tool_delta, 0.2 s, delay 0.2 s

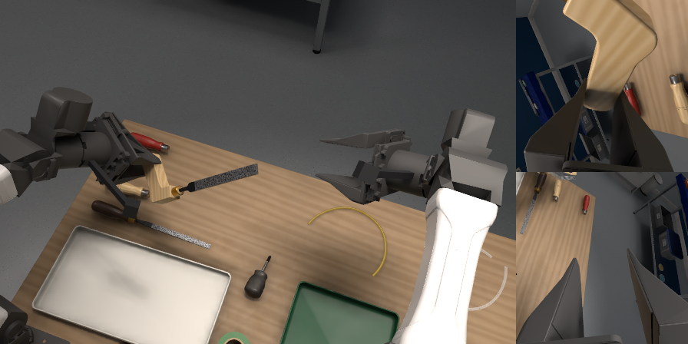R 118 601 384, -72 45 52, 7 -71 70, 50. L -172 747 455, 54 68 50, -64 71 -29, 30. Camera 935, 3 86 51, 100 -3 0

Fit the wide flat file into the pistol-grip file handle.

R470506490498492503500 L522606485455496510490
